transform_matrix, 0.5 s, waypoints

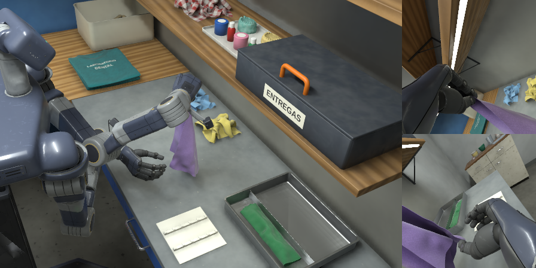R 412 -35 146, 94 -26 -23, -27 -96 0, 34, tips 15 23 124, 21 71 125, 4 71 126, -12 72 122, -28 74 109. L 514 -24 388, 19 68 -71, -70 -41 -58, 0, tips 14 -44 124, 22 -49 125, 5 -48 126, -13 -46 122, -28 -49 109. Base. Camera 13 -1054 1126, 37 69 -62, 89 -45 4
right matrix: 0.223 -0.266 0.938 0.412 -0.064 -0.964 -0.258 -0.035 0.973 -0.002 -0.232 0.146; gripper: 0.034; thumb: 0.015 0.023 0.124; index: 0.021 0.071 0.125; middle: 0.004 0.071 0.126; ring: -0.012 0.072 0.122; little: -0.028 0.074 0.109
left matrix: 0.685 -0.703 0.191 0.514 -0.608 -0.407 0.682 -0.024 -0.402 -0.583 -0.706 0.388; gripper: 0.000; thumb: 0.014 -0.044 0.124; index: 0.022 -0.049 0.125; middle: 0.005 -0.048 0.126; ring: -0.013 -0.046 0.122; little: -0.028 -0.049 0.109
base: 0.000 0.000 0.000

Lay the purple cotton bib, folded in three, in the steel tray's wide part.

right matrix: 0.222 -0.311 0.924 0.455 -0.073 -0.951 -0.302 -0.046 0.972 0.000 -0.234 0.133; thumb: 0.015 0.022 0.124; index: 0.021 0.072 0.125
left matrix: 0.684 -0.704 0.191 0.514 -0.608 -0.406 0.682 -0.023 -0.403 -0.583 -0.706 0.388; thumb: 0.019 -0.073 0.108; index: 0.018 -0.031 0.117; middle: 0.005 -0.038 0.120; ring: -0.013 -0.047 0.122; little: -0.028 -0.050 0.109
